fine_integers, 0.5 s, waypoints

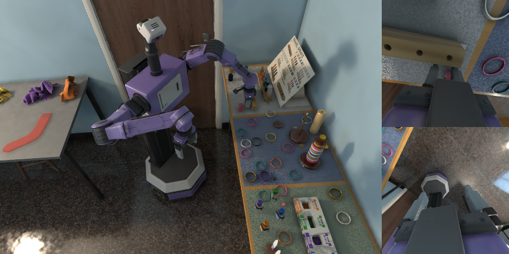R 450 -270 313, 0 0 -100, 0 -100 0, 94. L 436 374 37, 0 0 -100, 61 -80 0, 32. Base. Camera 925 -753 1263, -43 48 -77, 80 59 -9
45025,-26951,31341,-31401,-13,4,9400,43558,37415,3687,29751,10035,-7,3185,0,0,0

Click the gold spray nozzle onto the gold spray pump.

45015,-26968,31338,-31400,-13,5,9400,43506,37483,1723,29764,9994,-3,3185,-4,-1,-4
